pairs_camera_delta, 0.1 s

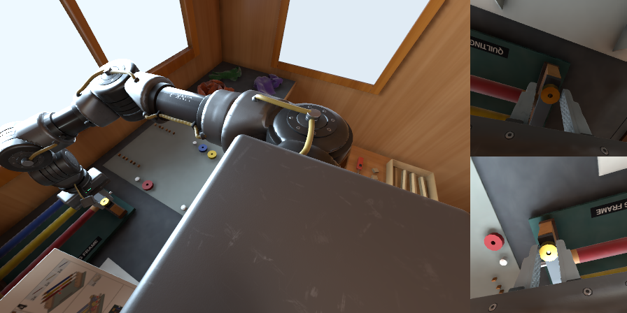R -434 150 608, 1 61 80, -51 69 -52, 23. L -598 385 428, 1 61 79, -39 73 -56, 35. Base. Head -64 53. Camera 705, 0 -61 -80

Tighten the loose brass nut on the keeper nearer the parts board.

R: position x=-1 y=+0 z=-1 rotation rx=+0.0 ry=+0.1 rz=+0.3 grip=-23 | L: position x=+0 y=+1 z=+0 rotation rx=+0.0 ry=-17.3 rz=-22.7 | base forward=+0 left=+0 turn_left=+0.0
